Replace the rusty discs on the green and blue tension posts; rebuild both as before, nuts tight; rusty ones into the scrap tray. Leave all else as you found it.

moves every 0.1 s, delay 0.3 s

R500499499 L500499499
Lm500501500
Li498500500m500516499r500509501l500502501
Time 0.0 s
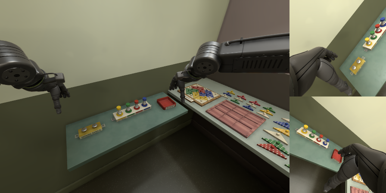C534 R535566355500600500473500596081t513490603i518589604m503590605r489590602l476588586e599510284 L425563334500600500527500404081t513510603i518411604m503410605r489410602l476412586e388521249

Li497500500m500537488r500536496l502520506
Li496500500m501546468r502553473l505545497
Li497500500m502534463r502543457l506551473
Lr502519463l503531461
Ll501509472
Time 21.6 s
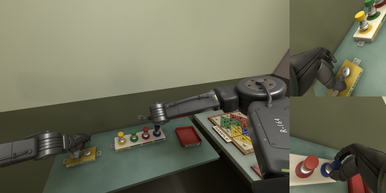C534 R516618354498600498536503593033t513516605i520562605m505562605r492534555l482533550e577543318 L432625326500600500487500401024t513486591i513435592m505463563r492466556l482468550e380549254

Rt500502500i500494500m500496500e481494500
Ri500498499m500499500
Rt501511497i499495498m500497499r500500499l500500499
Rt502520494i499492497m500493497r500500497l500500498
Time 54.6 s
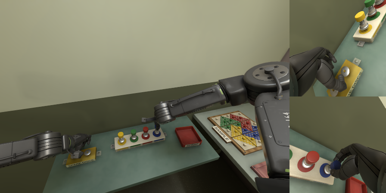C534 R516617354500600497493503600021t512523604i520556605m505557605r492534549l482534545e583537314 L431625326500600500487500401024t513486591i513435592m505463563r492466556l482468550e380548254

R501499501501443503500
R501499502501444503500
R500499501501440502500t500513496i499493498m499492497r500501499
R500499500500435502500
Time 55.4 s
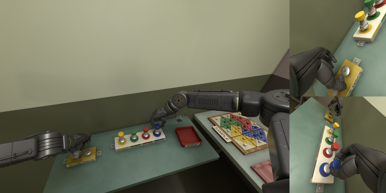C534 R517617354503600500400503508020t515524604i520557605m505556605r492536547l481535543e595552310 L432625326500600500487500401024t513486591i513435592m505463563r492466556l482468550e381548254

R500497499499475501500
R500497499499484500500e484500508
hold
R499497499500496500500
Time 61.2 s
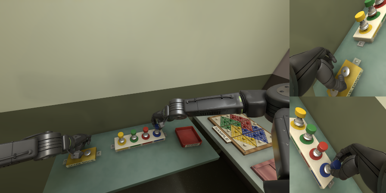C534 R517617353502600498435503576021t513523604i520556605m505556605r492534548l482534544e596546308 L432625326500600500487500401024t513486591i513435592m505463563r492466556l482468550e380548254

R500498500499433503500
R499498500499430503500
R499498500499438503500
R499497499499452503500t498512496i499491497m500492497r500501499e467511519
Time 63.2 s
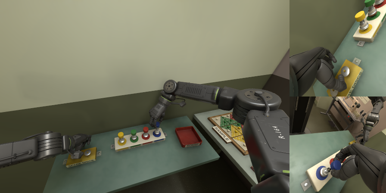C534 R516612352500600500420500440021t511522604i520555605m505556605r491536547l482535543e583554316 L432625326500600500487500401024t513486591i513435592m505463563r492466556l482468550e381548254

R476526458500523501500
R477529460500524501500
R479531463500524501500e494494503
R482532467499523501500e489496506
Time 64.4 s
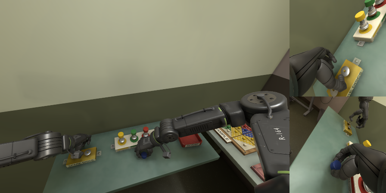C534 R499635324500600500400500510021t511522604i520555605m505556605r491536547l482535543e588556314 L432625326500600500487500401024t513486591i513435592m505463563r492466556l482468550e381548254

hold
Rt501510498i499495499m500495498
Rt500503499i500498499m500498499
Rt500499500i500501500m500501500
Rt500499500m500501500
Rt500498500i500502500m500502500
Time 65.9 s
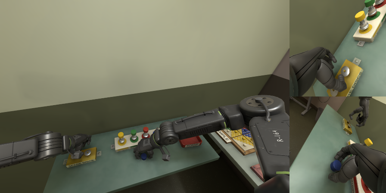C534 R499637324500600500401500512041t512511604i520565605m505565605r492535550l482533547e588559314 L432625326500600500487500401024t513486591i513435592m505463563r492466556l482468550e381549254

R504465505500514500500t500505500l500500502
R508462512500520500500t500505500i500496500m500495500
R512461519500522500500t500501500i501500500m500499500
R516464527500523500500t500504500i500498500m500498500
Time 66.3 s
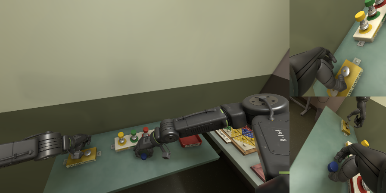C534 R499632324500600500401500514035t513515604i520562605m505563605r492534555l482533549e589556313 L432625326500600500487500401024t513486591i513435592m505463563r492466556l482468550e381549254

R520468532501523500500t500501500i500499500m500499500
R523475537500523499500t500503500m500498500e510489491
R524480539500523499500t500508498i500496499m500496499r500500498l500500499
R525487541500523500500t500501500i500500501m500501500r500499500l501500500
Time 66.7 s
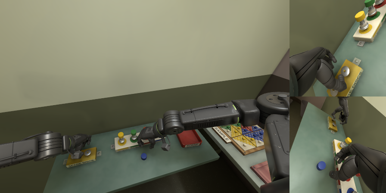C534 R503620330499600499407500536028t513518604i520560605m505559605r492534555l482533550e595553309 L432625326500600500487500401024t513486591i513435592m505463563r492466556l482468550e381549254

R525493541501523500500i500501500r500500501
R522502536501523500500m500502501r500500501l500500501
R519511529501521500500t500498500
R512519518501515500500
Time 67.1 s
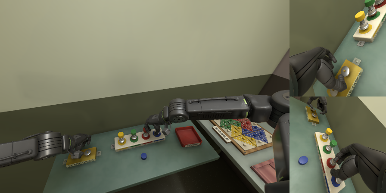C534 R510612342500600499420500559020t513524604i520557605m505556605r492534555l482533549e598550306 L432625326500600500487500401024t513486591i513435592m505463563r492466556l482468550e381548254

R506523509
R502523503
R501519500500501499500
R500512499
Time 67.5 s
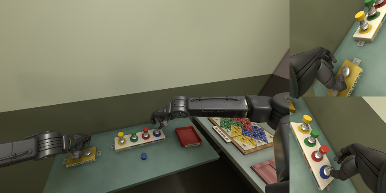C534 R516615353499600500436500576025t513521604i520558605m505558606r492534556l482533550e599551306 L432625326500600500487500401024t513486591i513435592m505463563r492466556l482468550e381548254

hold
hold
hold
hold
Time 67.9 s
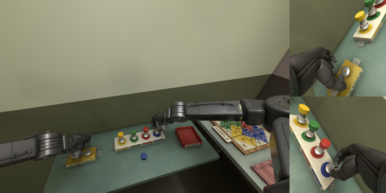C534 R517621354500600500438500578025t513520604i520559605m505558606r492534556l482533550e598554307 L432625326500600500487500401024t513486591i513435592m505463563r492466556l482468550e381548254

R500499499
R499498499t500502500i500498500m500497499
Rt500504500i500496500m500494499
Rt500504500m500495500
Rt500504500i500496500m500496500
Rt500503500i500496500m500496500
Rt500503500i500496500m500495500
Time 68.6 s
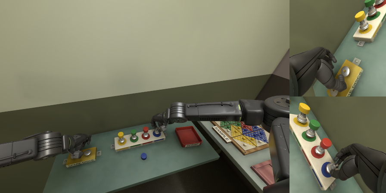C534 R517622354500600500438500578021t513522604i520557605m505556605r492534556l482533550e597554307 L432625326500600500487500401024t513486591i513435592m505463563r492466556l482468550e381548254

Rt500503500i500496500m500496500
Rt500504500i500496500m500495500
Rt500499500i500496500m501500500
Ri500495500m500501500
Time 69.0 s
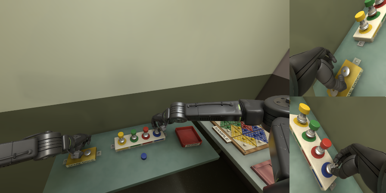C534 R517622354500600500438500578012t513526604i520552605m505550605r492534556l482533550e597554307 L432625326500600500487500401024t513486591i513435592m505463563r492466556l482468550e381548254

Rt500505499i500499500m500498499l500500499
Rt500508498m500496498r500500498l500500498
Ri499501499m500497499
Rt500506499i499499499m500497499r500500497l501500498
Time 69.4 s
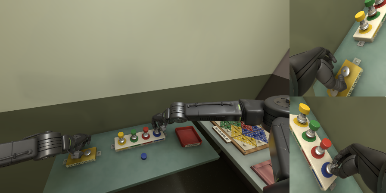C534 R517622354500600500438500578010t513525605i520548605m505549606r492534556l482533550e597554307 L432625326500600500487500401024t513486591i513435592m505463563r492466556l482468550e381548254

R500497499t500505499i499498499l501500498e499496501
R500490499e500493500
R500481499e502490498
R500475499r500501499l500501499e503488497
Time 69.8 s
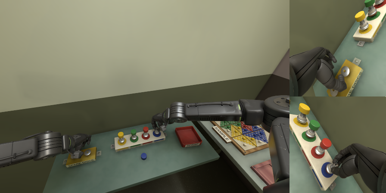C534 R517622354500600500438500578008t513528604i520549605m506549605r492534553l482533548e597554307 L432625326500600500487500401024t513486591i513435592m505463563r492466556l482468550e381548254

R500473497
R497479487
R493491474m499496498r500501499
R489508461
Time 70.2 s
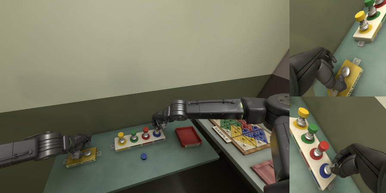C534 R517617354500600500438500578008t513528605i520549605m506549606r492534552l482533547e598552307 L432625326500600500487500401024t513486591i513435592m505463563r492466556l482468550e381548254

R486524452t500506498
R485536449i500497499m500496499l500500499
R486542451r500500499
R488542459e489524509
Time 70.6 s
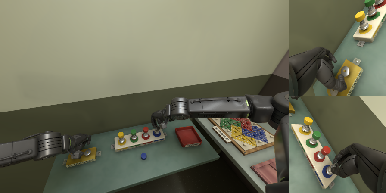C534 R515613348500600500438500578008t513528605i520549605m505548605r492535551l482534546e599551306 L432625326500600500487500401024t513486591i513435592m505463563r492466556l482468550e381548254

R491539468e488523508
R494531480e490519506
R497524488e493514504
hold
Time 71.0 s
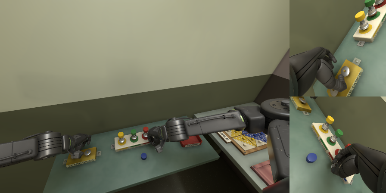C534 R510626332501600500438500578008t513528604i520549605m505548606r492535550l482534545e597558308 L432625326500600500487500401024t513486591i513435592m505463563r492466556l482468550e381548254

R500507497
hold
hold
hold
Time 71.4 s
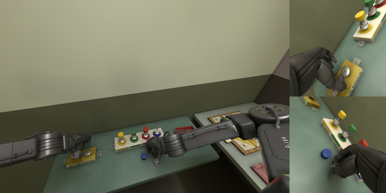C534 R509635327500600500438500578008t513528604i520549605m505548606r492535550l482534545e594563310 L432625326500600500487500401024t513486591i513435592m505463563r492466556l482468550e381548254

Rt500503499i500499500m500498499
Rt500501500i500501500m500500501
Rt500499500m500501500
Rt500498500i500502500m500502500
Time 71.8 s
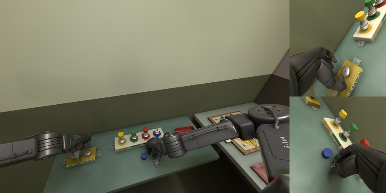C534 R509636327500600500438500578008t513528604i520549605m505548606r492535550l482534545e594563310 L432625326500600500487500401024t513486591i513435592m505463563r492466556l482468550e381548254

Rt500498500i500502500m500502499
Rt500497500i500503500m500503500
Rt500494500i500507500m500509500r500500502l500500501
Rt500496500l500500502
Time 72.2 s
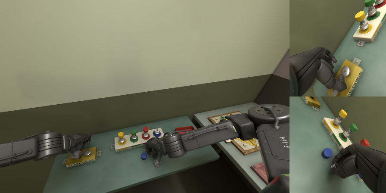C534 R509636327500600500438500578011t513526604i520550605m505550606r492535550l482534545e594563310 L432625326500600500487500401024t513486591i513435592m505463563r492466556l482468550e381548254

Rt500497500m500505499l500500502
Ri500502500r500500502
Rl500500501
Rl500500501
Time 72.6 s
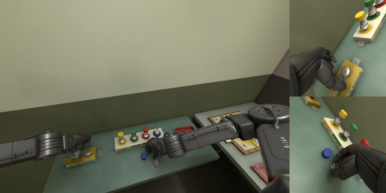C534 R509636327500600500438500578023t513521604i520556605m505557606r492535551l482534546e594563310 L432625326500600500487500401024t513486591i513435592m505463563r492466556l482468550e381548254

R500496500r500500502l500500501
R500490500l500500501
R500484500
R500480499r500499501l501499502
R501481499
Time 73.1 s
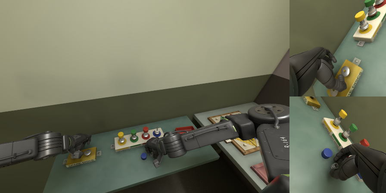C534 R509635327500600500438500578025t513520604i520558605m505558605r492535554l482534548e594563310 L432625326500600500487500401024t513486591i513435592m505463563r492466556l482468550e381548254

R501487499l500499501
hold
hold
hold
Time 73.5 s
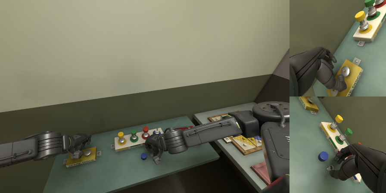C534 R509629327500600500438500578025t513520604i520558605m505558605r492534555l482533550e595561309 L432625326500600500487500401024t513486591i513435592m505463563r492466556l482468550e381548254

hold
Rt500499500i500502500m500499500
Rt500493501i499509502m500493497
Rt500482502i497520502m499484482
Rt500474500i494525499m500480467
Rt500477497i494520496m501487465
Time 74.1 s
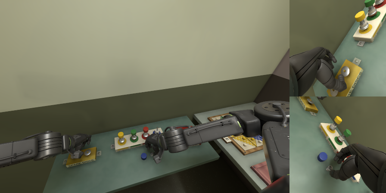C534 R509628327500600500438500578026t513520604i520559605m505558605r492534555l482533550e596560309 L432625326500600500487500401024t513486591i513435592m505463563r492466556l482468550e381548254

Rm501495480
hold
Ri499502500m500500496
hold
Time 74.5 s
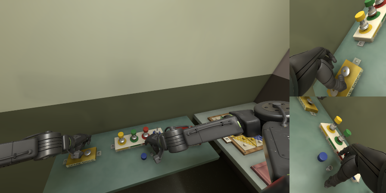C534 R509628327500600500438500578055t513494604i514586605m505537569r492534555l482533550e596560309 L432625326500600500487500401024t513486591i513435592m505463563r492466556l482468550e381548254

hold
hold
hold
R500493500t500508501i500492501
R501487501t500512497i500486494
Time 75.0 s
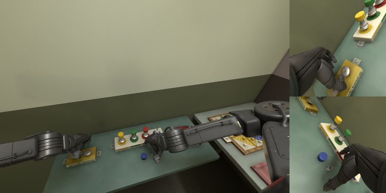C534 R509628327500600500438500578061t513490603i513589604m505536563r492534555l482533550e596560309 L432625326500600500487500401024t513486591i513435592m505463563r492466556l482468550e381548254

R502481506t500515491i500485489
R504480511t500513487i500489487
R506480518t500510490i500490493
R507481524t501511495i501490498e505486496
R509482528t500501500i500498499m500500499e505485496
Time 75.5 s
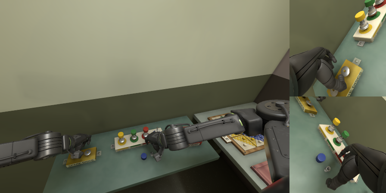C534 R509625328500600500438500578040t513502600i513574599m505536563r492534555l482533550e596558308 L432625326500600500487500401024t513486591i513435592m505463563r492466556l482468550e381548254

R509484531t500504499i501496499m500500497r500500498l501500498
R510487532t500503499m500501500r499500500l501500500
R510490533i500498500m500500501r500500501
R510493533t500499500i500499500r500500501l500500501
